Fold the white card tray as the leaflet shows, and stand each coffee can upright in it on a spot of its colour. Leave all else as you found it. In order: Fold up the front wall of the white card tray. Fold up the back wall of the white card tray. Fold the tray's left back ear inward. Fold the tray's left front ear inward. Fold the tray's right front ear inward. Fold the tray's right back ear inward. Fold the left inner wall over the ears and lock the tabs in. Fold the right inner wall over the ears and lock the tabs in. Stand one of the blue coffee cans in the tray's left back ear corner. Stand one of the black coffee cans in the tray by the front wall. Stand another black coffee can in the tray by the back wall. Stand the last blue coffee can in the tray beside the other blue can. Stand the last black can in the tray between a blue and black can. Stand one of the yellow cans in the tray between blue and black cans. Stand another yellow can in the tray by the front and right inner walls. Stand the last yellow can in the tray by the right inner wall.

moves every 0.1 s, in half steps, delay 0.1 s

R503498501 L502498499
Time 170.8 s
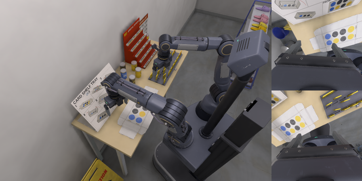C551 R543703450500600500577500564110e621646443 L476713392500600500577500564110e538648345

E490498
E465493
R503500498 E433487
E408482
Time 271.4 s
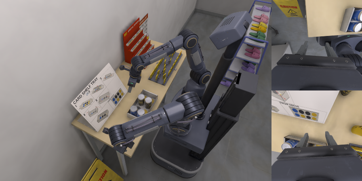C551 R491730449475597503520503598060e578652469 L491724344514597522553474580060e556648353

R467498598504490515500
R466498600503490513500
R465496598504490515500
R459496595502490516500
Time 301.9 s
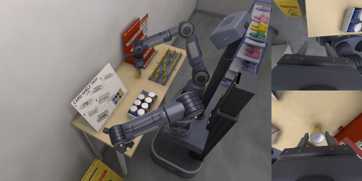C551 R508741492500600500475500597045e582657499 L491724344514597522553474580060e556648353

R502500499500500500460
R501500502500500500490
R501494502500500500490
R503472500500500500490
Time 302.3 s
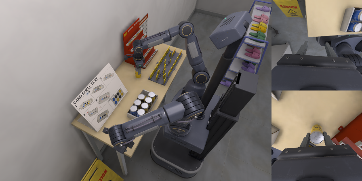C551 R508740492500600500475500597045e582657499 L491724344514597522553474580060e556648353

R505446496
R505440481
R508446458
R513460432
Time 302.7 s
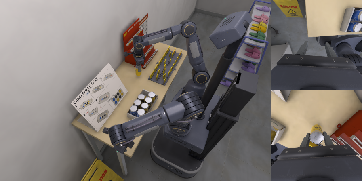C551 R509729487500600500475500597045e585655496 L491724344514597522553474580060e556648353

R517472414
R519476404
R519476404
R521478406
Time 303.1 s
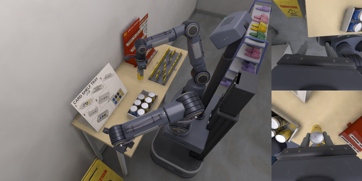C551 R512724467500600500475500597045e586652490 L491724344514597522553474580060e556648353

R519478404
R519478407
R519476407
R517480421
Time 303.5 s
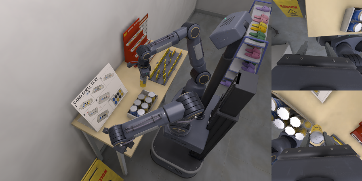C551 R516719446500600500475500597045e585651483 L491724344514597522553474580060e556648353

R515484441
R508490468
hold
hold
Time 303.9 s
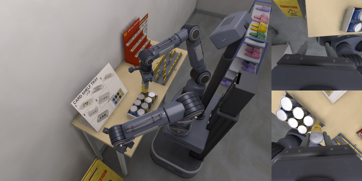C551 R517717438500600500475500597045e584650479 L491724344514597522553474580060e556648353

hold
hold
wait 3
R504526502
R504554502
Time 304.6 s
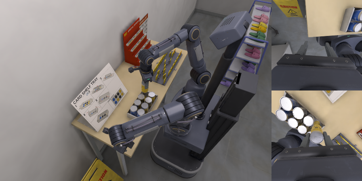C551 R518719438500600500475500597045e583650479 L491724344514597522553474580060e556648353

R502572503
R502572503
R504562502
R504548502
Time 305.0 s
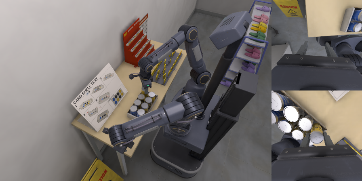C551 R518735438500600500475500597045e580652479 L491724344514597522553474580060e556648353

R503532500
R503520500500500500510
R503510500500500500508
hold
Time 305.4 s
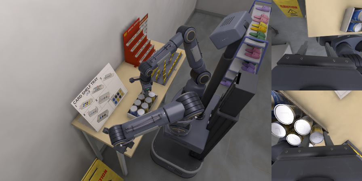C551 R518740438500600500475500597045e578653479 L491724344514597522553474580060e556648353

hold
hold
hold
R504492502
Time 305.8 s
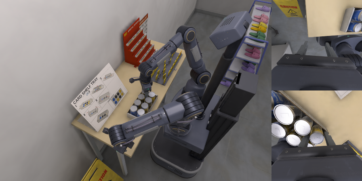C551 R518740438500600500475500597053e578653479 L491724344514597522553474580060e556648353

R503470500
R503448500500500500527
R512432506500502500500
R525430516500506500500
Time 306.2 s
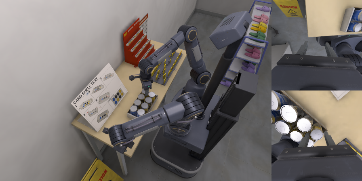C551 R518731439500600500476500597056e582651480 L491724344514597522553474580060e556648353

R547454532500514500500
R567476544500520500500
R579486553500524500500
R580490554500524500500
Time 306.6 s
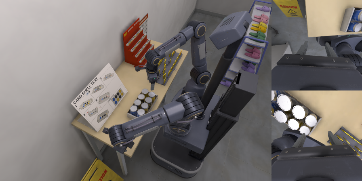C551 R533723449500600500491500600080e598647485 L491724344514597522553474580060e556648353

R580492554500524500500
R580490554500524500500
R582490553500522500500
R579490553502522499500
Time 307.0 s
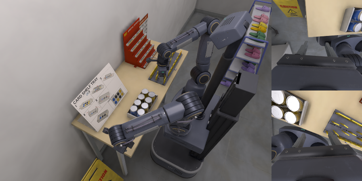C551 R551721461499600500509500600080e619646490 L491724344514597522553474580060e556648353

R564492544502520499500
R547494532499514498500
R529498518499508498500
hold
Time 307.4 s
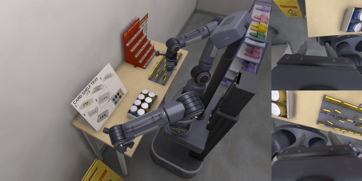C551 R559721467500600499518501598080e632648492 L491724344514597522553474580060e556648353

hold
R500498500
hold
hold
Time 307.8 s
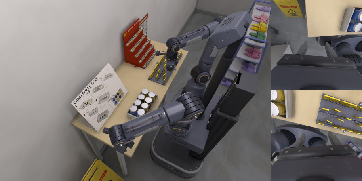C551 R559720467500600500518500598080e632648492 L491724344514597522553474580060e556648353

hold
hold
hold
hold
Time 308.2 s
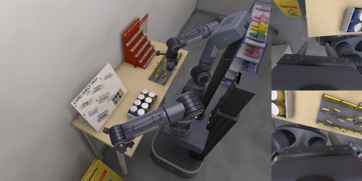C551 R559720467500600500518500598080e632648492 L491724344514597522553474580060e556648353

hold
hold
hold
hold
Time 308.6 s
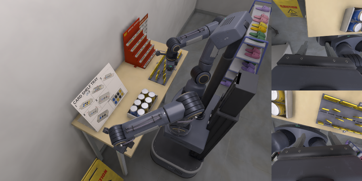C551 R559720467500600500518500598080e632648492 L491724344514597522553474580060e556648353

done
